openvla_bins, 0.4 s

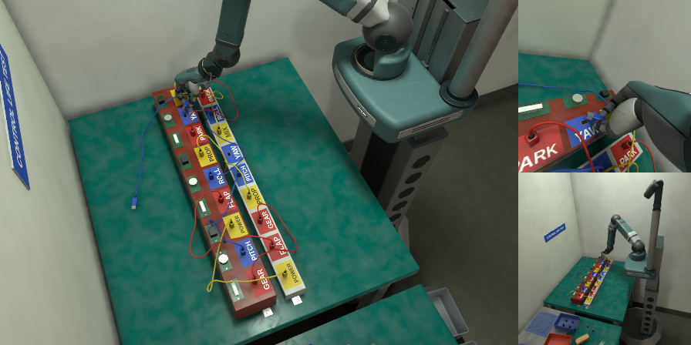R -221 -216 1486, -13 71 69, -86 -42 28, 1, tips 16 36 124, 16 58 125, 6 45 62. Base. Camera 1226, 0 -55 -83

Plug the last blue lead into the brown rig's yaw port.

126 137 140 128 127 128 0 127 129 128 128 128 128 128 128 128 128 128 128
